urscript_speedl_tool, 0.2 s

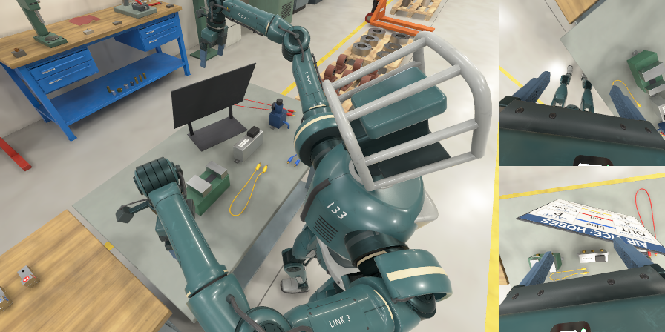R -153 434 976, -23 97 12, 48 0 88, 110. L -166 540 270, 0 100 0, -12 0 99, 110. Base. Camera 1777, 0 74 67, 100 1 0

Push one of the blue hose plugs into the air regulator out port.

speedl(in_tool([0.056, 0.087, 0.040, -0.32, 0.10, 1.09]), a=5) # right
rq_move(0) # right
speedl(in_tool([0.000, 0.000, 0.000, 0.00, 0.00, 0.00]), a=5) # left
rq_move(0) # left
set_base([0.000, 0.000, 0.00])
